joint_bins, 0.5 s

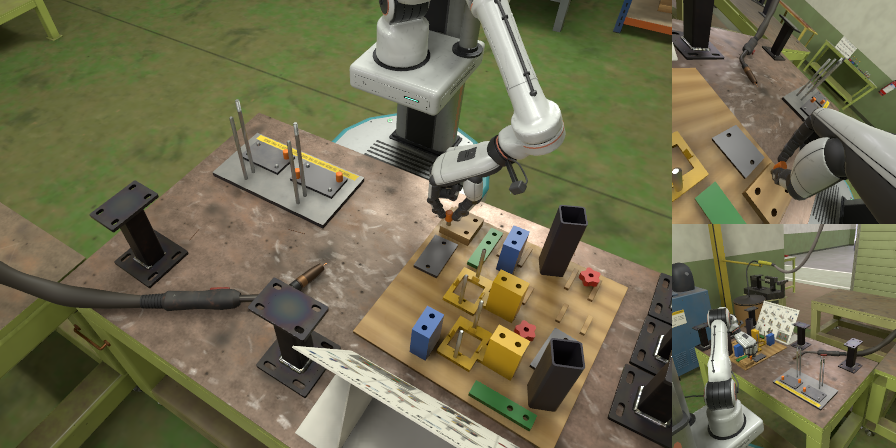R joints -51 46 73 -61 102 102, 528 395 74, -1 0 -100, 28 -96 0, 0, tips 21 51 175, 23 82 177, 9 61 97, -14 57 86, -29 57 77. Torso joints 341. Base. Camera 1315 675 981, -52 -40 -76, -56 82 -5

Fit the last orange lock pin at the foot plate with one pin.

128 125 126 125 134 123 0 128 128 128 128 128 128 128 128 124 128 129 125 127 129 125 128 128 128 128
